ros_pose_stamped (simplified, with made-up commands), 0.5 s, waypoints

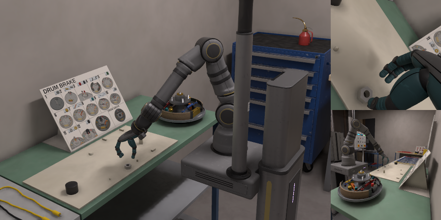R 351 294 927, -1 1 -100, 96 29 0, 36, tips 12 15 105, 20 64 105, 5 64 105. Base. Camera -596 1320 1689, 55 -74 -38, -81 -58 -3
pose: {position: {x: 0.3507, y: 0.2938, z: 0.9269}, orientation: {x: -0.597, y: -0.802, z: -0.001, w: 0.004}}
gripper: {position: 0.0361}
thumb: {thumb_x: 0.0124, thumb_y: 0.0150, thumb_z: 0.1047}
index: {index_x: 0.0197, index_y: 0.0637, index_z: 0.1050}
middle: {middle_x: 0.0053, middle_y: 0.0638, middle_z: 0.1052}
base: {forward: 0.0000, left: 0.0000, turn_left: 0.000}

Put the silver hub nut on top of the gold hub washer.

pose: {position: {x: 0.3505, y: 0.2927, z: 0.8808}, orientation: {x: -0.597, y: -0.802, z: -0.001, w: 0.004}}
gripper: {position: 0.0359}
thumb: {thumb_x: 0.0124, thumb_y: 0.0148, thumb_z: 0.1049}
middle: {middle_x: 0.0052, middle_y: 0.0640, middle_z: 0.1052}
base: {forward: 0.0000, left: -0.0001, turn_left: 0.000}
